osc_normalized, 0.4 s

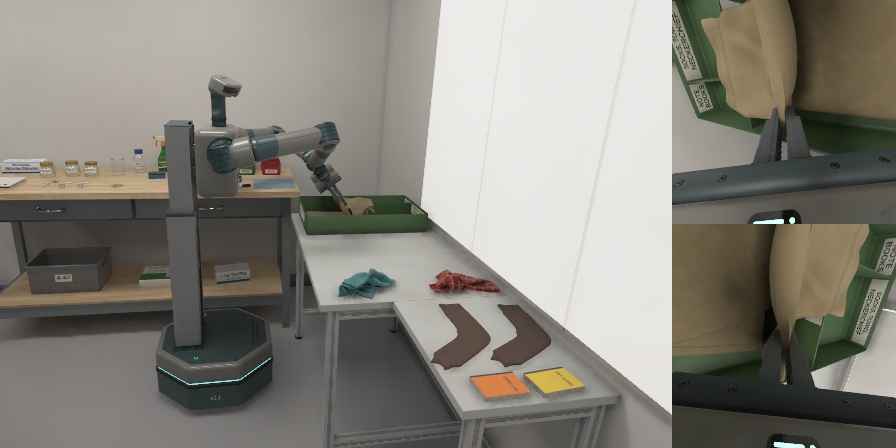R 652 87 906, 59 -2 -81, 81 -3 59, 8. L 657 280 905, 59 -2 -81, -81 3 -59, 8. Base. Camera 130 -2110 1536, 21 93 -31, 98 -20 4

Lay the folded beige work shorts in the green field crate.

[-0.217, 0.007, -0.091, 0.000, 0.000, 0.000, 0.92, -0.222, 0.011, -0.095, 0.000, 0.000, 0.000, 0.93, 0.000, 0.000, 0.000]
